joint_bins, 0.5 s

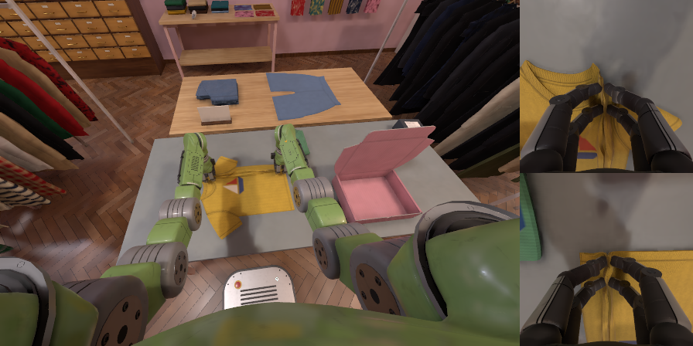R joints -2 25 34 29 146 106 -32, 619 -178 17, 0 0 -100, -100 -1 0, 1, tips 18 -4 147, 18 13 147, -18 9 147, -18 -8 147. L joints -1 28 20 45 143 113 -36, 616 187 17, 0 -1 -100, 100 1 0, 1, tips 19 3 146, 18 -14 146, -18 -10 147, -18 7 147. Torso joints 739. Base. Camera 104 -9 773, 55 -7 -83, -12 -99 0

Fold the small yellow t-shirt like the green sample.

128 116 158 126 117 150 117 0 128 128 128 128 128 128 128 128 128 128 128 128 128 123 138 144 111 159 110 0 128 128 128 128 128 128 128 128 128 128 128 128 129 128 128 128
